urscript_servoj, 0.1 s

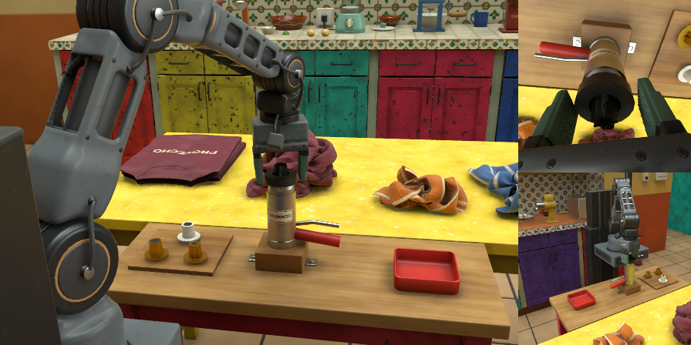R joints 26 23 96 0 61 137, 481 -206 183, 1 0 -100, -28 96 0, 68. Torso joints 460. Base. Camera -501 -379 564, 91 20 -35, 20 -98 -3
servoj([0.4560, 0.3977, 1.6677, 0.0056, 1.0712, 2.3979])
rq_move(70)
set_torso([0.460])
set_base([0.000, 0.000, 0.0000])

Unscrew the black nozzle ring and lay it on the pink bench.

servoj([0.4561, 0.3971, 1.6685, 0.0058, 1.0705, 2.3973])
rq_move(130)
